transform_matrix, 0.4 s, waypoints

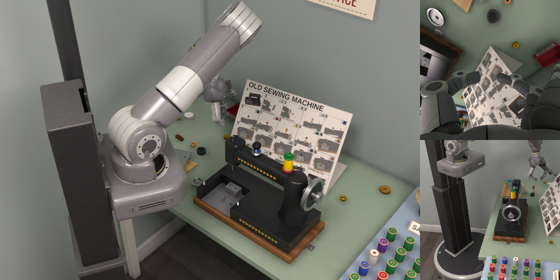R 437 419 183, 22 -7 -97, 44 90 4, 31, tips 0 -31 157, 30 125 157, 0 23 160, -30 125 157. Base. Camera -83 -1069 1321, 24 75 -62, 95 -32 -2
matrix: -0.872 0.438 0.219 0.437 0.434 0.898 -0.067 0.419 -0.226 0.036 -0.973 0.183; gripper: 0.031; thumb: 0.000 -0.031 0.157; index: 0.030 0.125 0.157; middle: 0.000 0.023 0.160; ring: -0.030 0.125 0.157
base: 0.000 0.000 0.000

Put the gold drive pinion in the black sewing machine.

matrix: -0.709 0.680 0.189 0.443 0.665 0.733 -0.144 0.470 -0.236 0.024 -0.971 0.143; gripper: 0.019; thumb: 0.000 -0.023 0.157; index: 0.030 0.120 0.161; middle: 0.000 0.017 0.158; ring: -0.030 0.122 0.159
